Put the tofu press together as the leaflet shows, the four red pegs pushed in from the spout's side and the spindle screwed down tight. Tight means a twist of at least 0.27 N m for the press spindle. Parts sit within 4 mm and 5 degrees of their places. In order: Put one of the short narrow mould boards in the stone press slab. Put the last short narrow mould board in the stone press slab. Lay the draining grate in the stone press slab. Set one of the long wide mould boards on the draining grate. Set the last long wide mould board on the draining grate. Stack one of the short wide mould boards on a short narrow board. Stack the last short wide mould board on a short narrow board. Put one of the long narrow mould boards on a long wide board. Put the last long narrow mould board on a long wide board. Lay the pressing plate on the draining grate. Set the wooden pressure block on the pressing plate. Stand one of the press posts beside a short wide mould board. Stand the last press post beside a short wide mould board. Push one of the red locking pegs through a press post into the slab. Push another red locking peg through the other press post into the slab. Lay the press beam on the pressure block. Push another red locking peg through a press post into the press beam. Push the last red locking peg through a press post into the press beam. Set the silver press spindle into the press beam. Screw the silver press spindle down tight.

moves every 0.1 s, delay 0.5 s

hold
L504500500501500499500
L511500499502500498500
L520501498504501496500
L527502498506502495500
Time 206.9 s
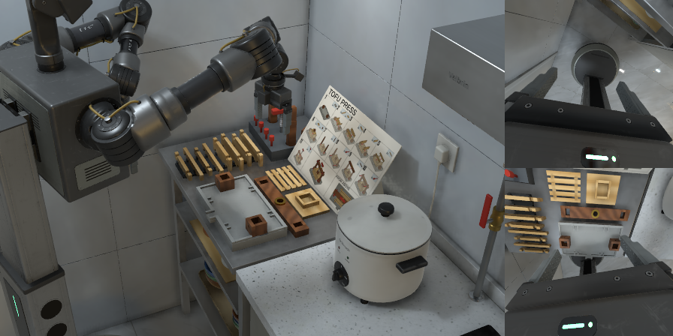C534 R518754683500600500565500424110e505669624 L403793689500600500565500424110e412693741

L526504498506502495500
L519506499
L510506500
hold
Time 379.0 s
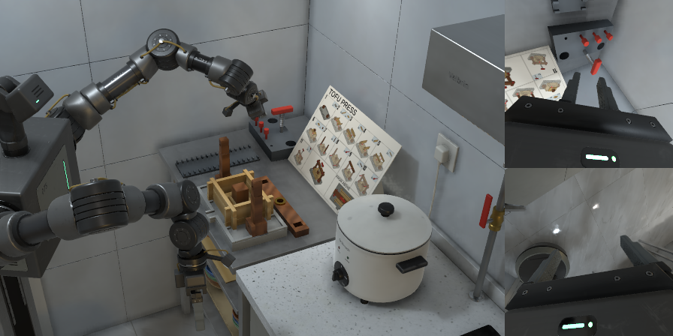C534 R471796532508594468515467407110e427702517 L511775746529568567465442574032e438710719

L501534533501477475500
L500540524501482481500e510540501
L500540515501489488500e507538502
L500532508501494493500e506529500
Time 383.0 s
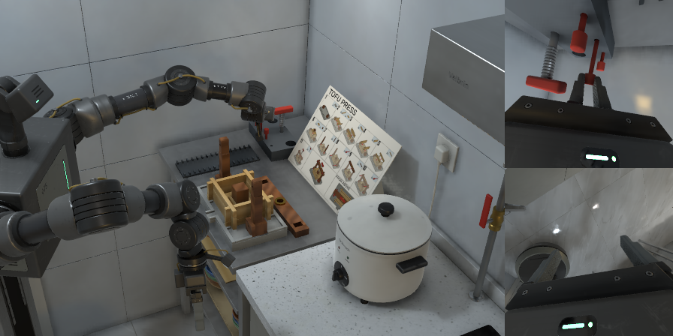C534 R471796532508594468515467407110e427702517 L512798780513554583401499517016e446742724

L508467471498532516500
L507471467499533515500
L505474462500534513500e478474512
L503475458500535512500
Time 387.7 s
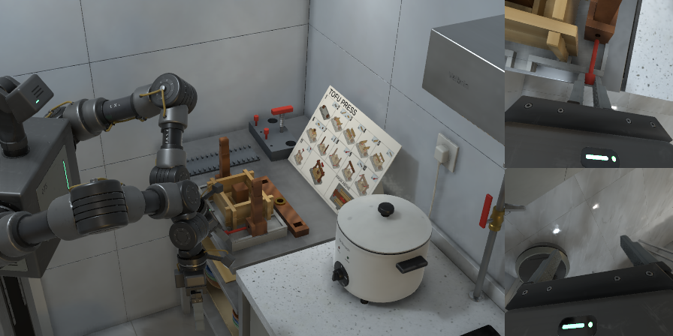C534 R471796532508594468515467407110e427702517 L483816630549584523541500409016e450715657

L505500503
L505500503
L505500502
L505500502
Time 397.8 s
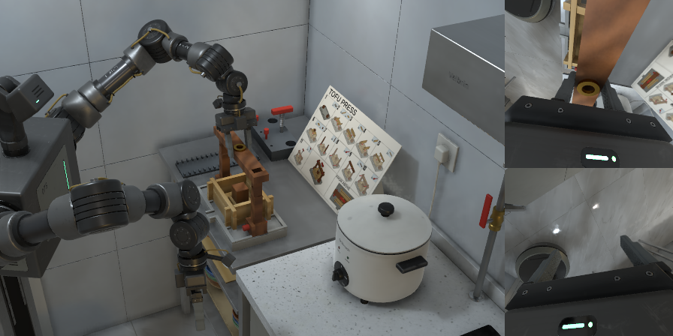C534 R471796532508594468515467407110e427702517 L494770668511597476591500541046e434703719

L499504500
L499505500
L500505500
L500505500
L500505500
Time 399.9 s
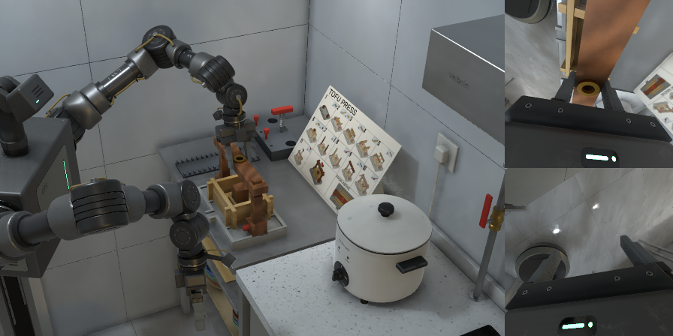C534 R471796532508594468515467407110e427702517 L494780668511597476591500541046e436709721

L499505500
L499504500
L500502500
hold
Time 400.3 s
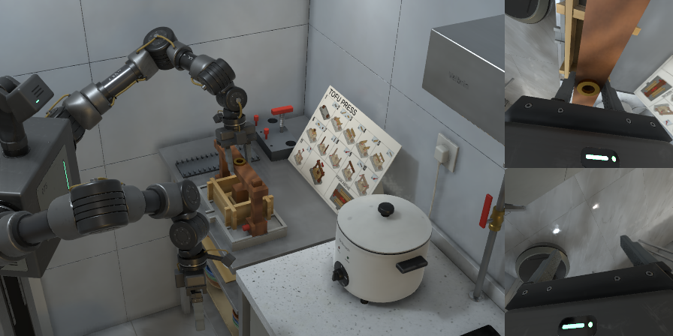C534 R471796532508594468515467407110e427702517 L494783668511597476591500541046e436710722

hold
hold
L500499500
hold
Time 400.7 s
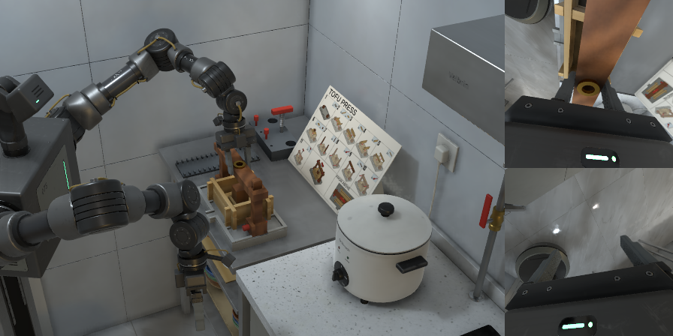C534 R471796532508594468515467407110e427702517 L494785668511597476591500541046e437711722

hold
hold
L500500500500500500514
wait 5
L500497500
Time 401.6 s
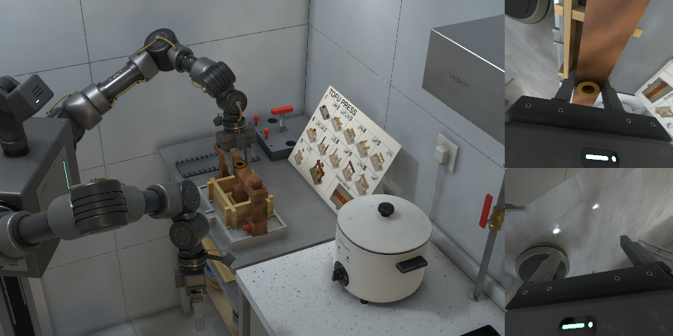C534 R471796532508594468515467407110e427702517 L494785668511597476591500541046e437711722

L499490499
L500482501500499500500
L500477505501498500500
L501478515502495501500
L503486531505489502500
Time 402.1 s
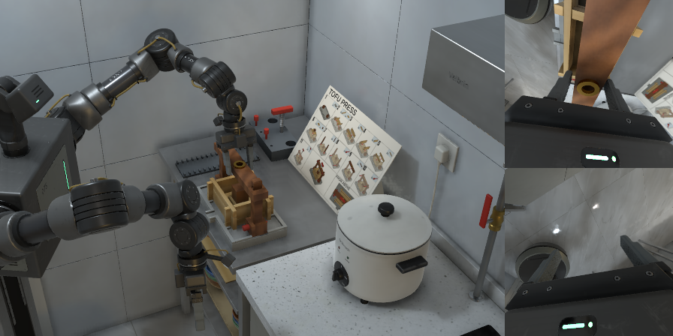C534 R471796532508594468515467407110e427702517 L494785668511597476591500541060e437711722

L505496546507481503500
L507503555510472503500e494493502
L507506558512467502474e495490498
L506506557513465500500e497493497
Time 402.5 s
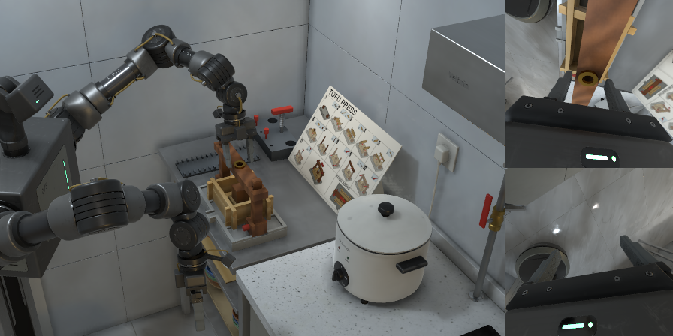C534 R471796532508594468515467407110e427702517 L494778669511597477590500543060e435708722

L505507555513464498500
L506508554513464496500
L506509555513464494500
L506509555513464492500
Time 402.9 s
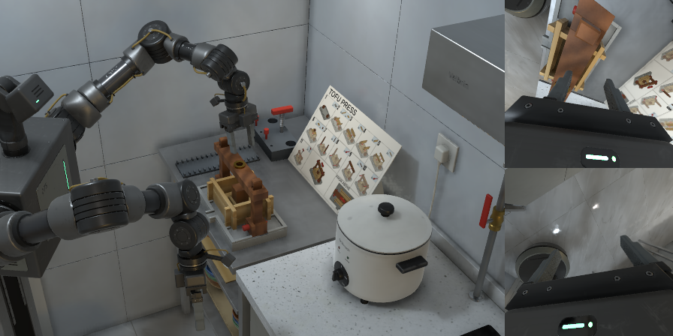C534 R471796533508594468515467407110e427702517 L496776688512599491573497568060e433705723

L506509555513465489500
L506509554513466487500
L506509554513466486500
L506510554512467484500e506512502
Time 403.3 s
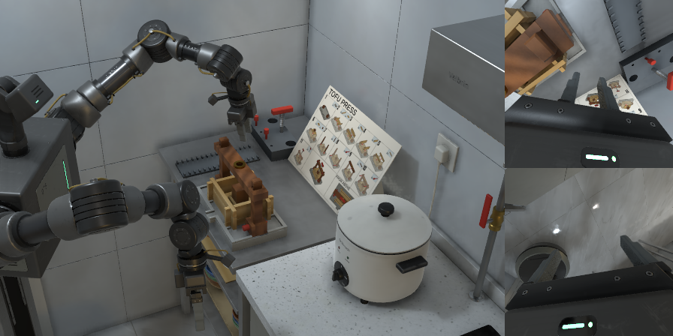C534 R471796532508594468515467407110e427702517 L498779711513598515531481593034e432704722

L506510554512469482500
L506510553513470480500
L506510553513470478500
L506511552513472476500
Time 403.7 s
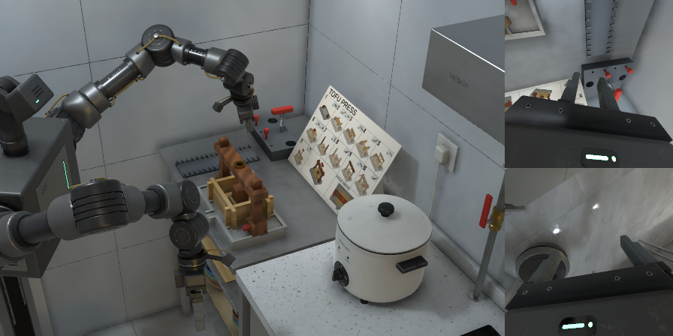C534 R471796532508594468515467407110e427702517 L501783734514591539479465591034e434709724

L506512553513474475500
L506515553512476474500
L506517552511479475500e507539509
L505521548509484480500e504543511
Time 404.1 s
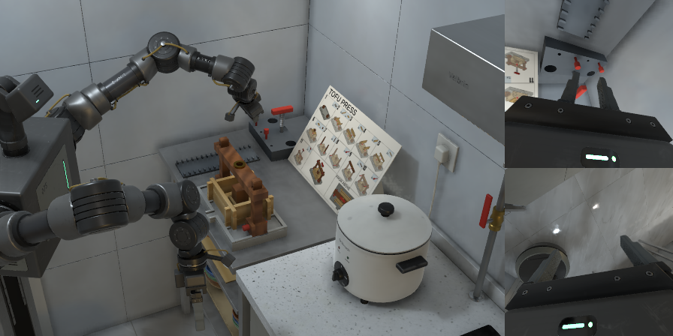C534 R471796532508594468515467407110e428702517 L503787756514579560433463565034e437715725

L504522538507490486500e502538509
L502520524504495492500e501527506
L501514511502498496500e501518504
L501507503e499510503
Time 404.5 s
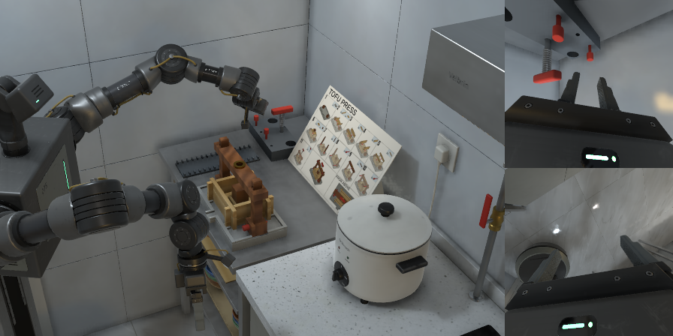C534 R471796532508594468515467407110e428702517 L505792778513563577406483530034e440725727

Le499504502
hold
L500500500
hold
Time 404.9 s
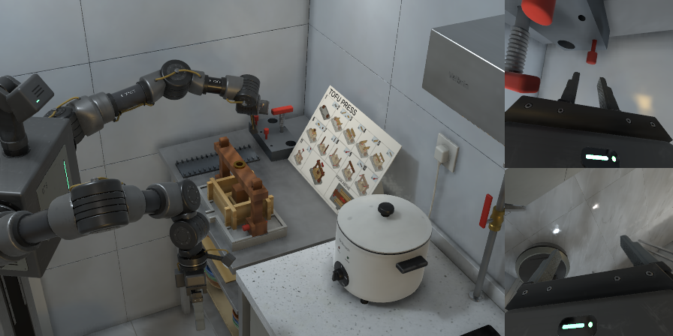C534 R471796533508594468515467407110e427702517 L506800791512554583401498516034e442740730

hold
L501508500
L501515501500501499500e499512503
L501519501e499514504
L500516501
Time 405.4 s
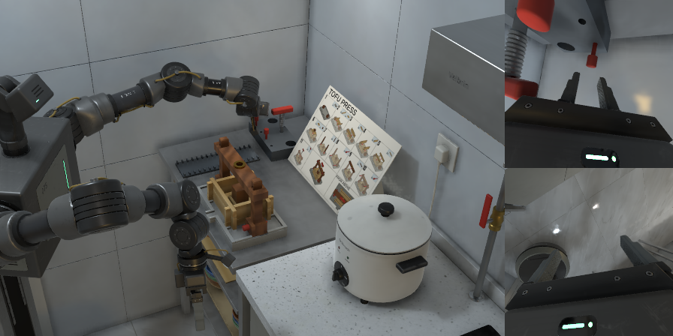C534 R471796532508594468515467407110e428702517 L507802792512554583401499516034e441743731

L500510500
hold
hold
L500499499500500500474
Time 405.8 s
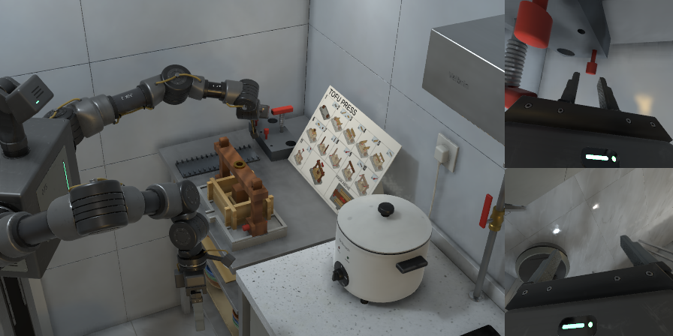C534 R471796532508594468515467407110e427702517 L507806792513554583401499516034e442745731

L500500500
hold
hold
hold
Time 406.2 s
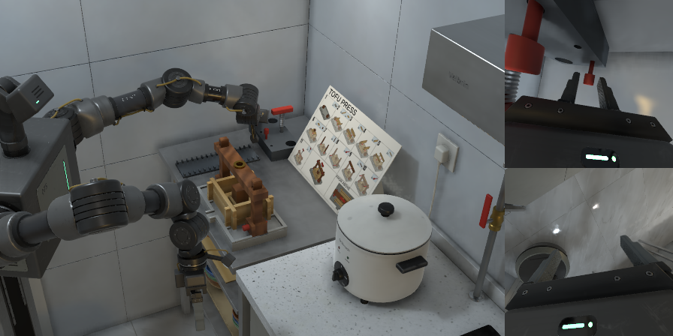C534 R471796532508594468515467407110e427702517 L507809792514553583401500516034e442748731

hold
hold
hold
L500491500
L500483500
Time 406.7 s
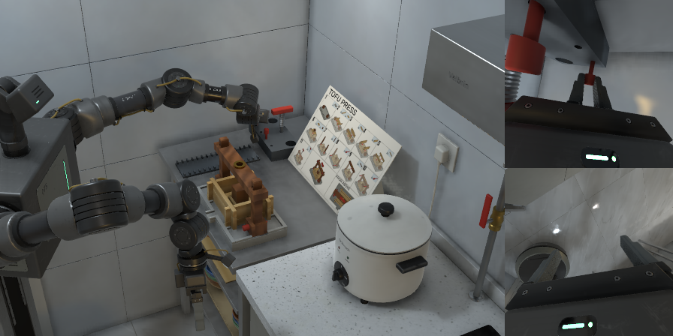C534 R471796532508594468515467407110e427702517 L507809792513554583401499516017e442748731

L499475499
L500470498
L505468493500503503500
L510469486500508508500
L514470479500515515500
L515472474500521520500
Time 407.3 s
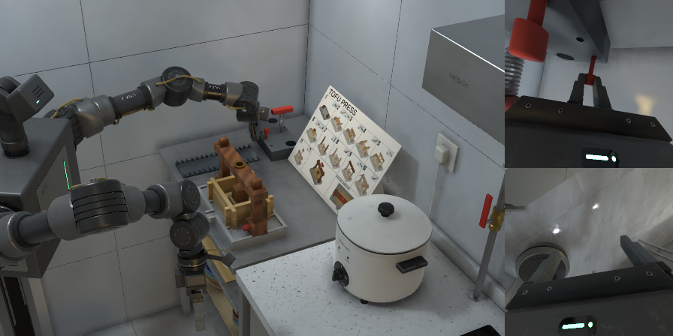C534 R471796532508594468515467407110e427702517 L507806792514554583401499516016e441746731

L515474470500526521500
L513477468501529521500
L511480466502530521500
L509483466502530520500
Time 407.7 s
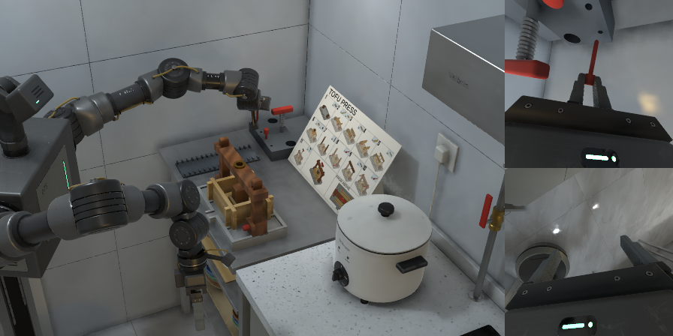C534 R471796532508594468515467407110e427702517 L509794789515554582403495522016e441739731

L508484464503531519500
L506485462504532519500
L502485459505532518500e486479505
L498486458506532516500
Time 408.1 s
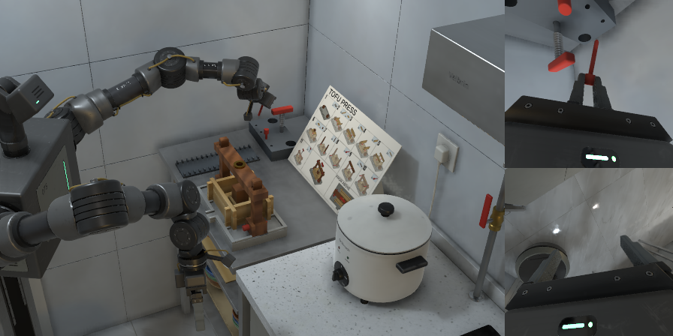C534 R471796532508594468515467407110e427702517 L515783777527560576422468553016e438729731

L495487456507532515500
L491488454508533515500
L487488452510532514500
L483488450511532514500
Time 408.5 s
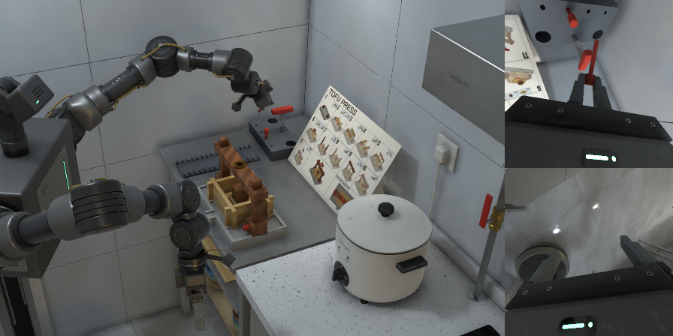C534 R471796532507594468515467407110e427702517 L519776762540566564464448577016e434721733

L479489449513531514500e490481497
L475490448515531513500e492478492
L472491449516530513500e492472485
L468493449518529514500e494470479
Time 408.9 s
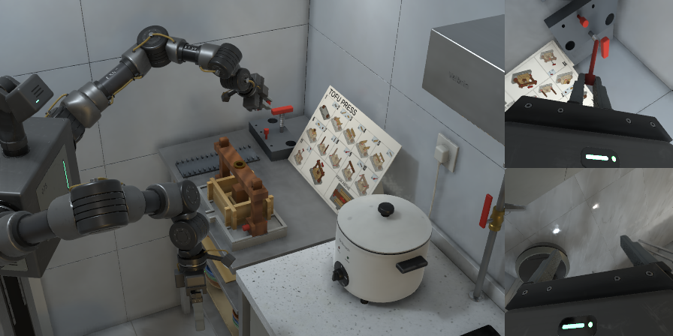C534 R471796532507594468515467407110e428702517 L517771744551570549514437576016e428714735

L466494451519527515500e496467471
L465496454520525515500e497465465
L463499457522524516500e496463457
L462501461523524517500e496465451
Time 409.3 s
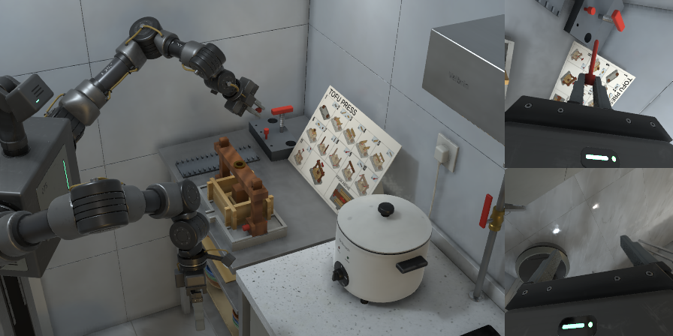C534 R471796532507594468515467407110e428702517 L508766723558572538555431547016e424706734

L463504468524522518500e499472452
L465506474524520519500e499476450
L467510481523520520500e498479450
L469512486523519522500e500486455
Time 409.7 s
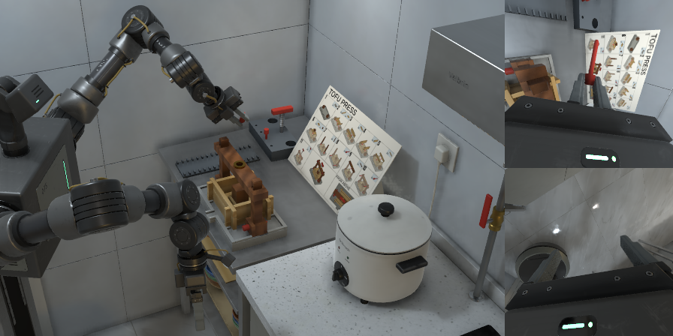C534 R471796532508594468515467407110e427702517 L495763703557574535579438502016e421693724

L471514491522519523500e505495463
L473516495521519523500
L476517500519519523500
L478519503518519524500
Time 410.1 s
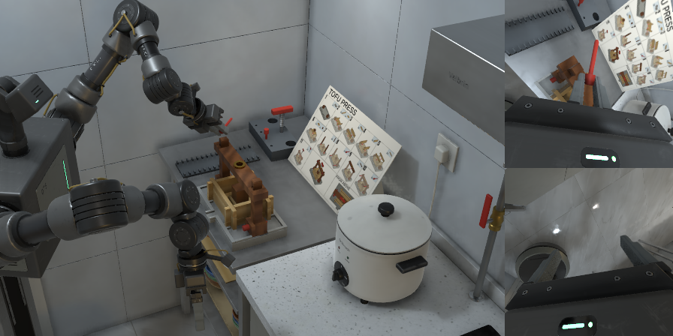C534 R471796532508594468514467407110e427702517 L480765689552574543584466458016e420680704

L483518504515517521500
L486516503512514517500
L490515503508511512500
L493513502504508509500
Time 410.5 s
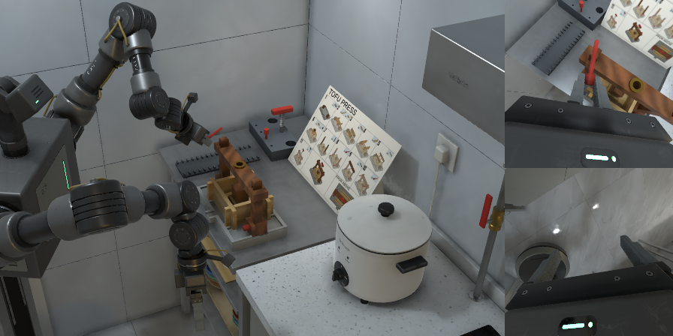C534 R471796532508594468515467407110e427702517 L467770685542574553572509431016e422677688

L496508502
hold
L499501500500500500500
hold
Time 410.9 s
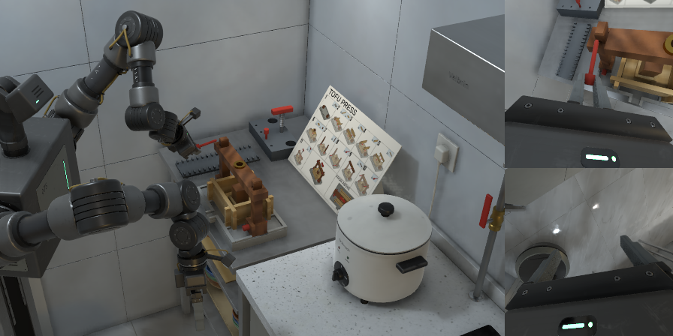C534 R471796532508594468515467407110e427702517 L460778686534572560545544422016e427680681

hold
hold
hold
L501499501
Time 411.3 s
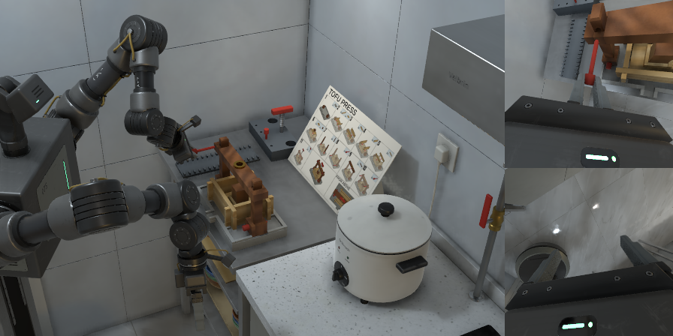C534 R471796532508594468515467407110e427702517 L458781687532573560536550421016e429682681

L501498501500499500500
L502498502
L504499502
L505500503
L505500503e500500500
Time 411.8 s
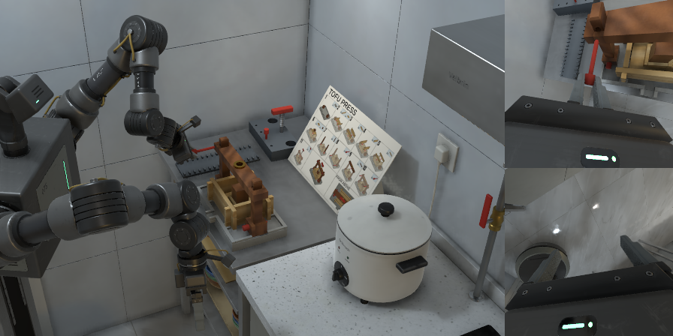C534 R471796532508594468515467407110e427702517 L458781687532573561536550421016e429682680

L506500503
L506499502
L505500502
L505500502
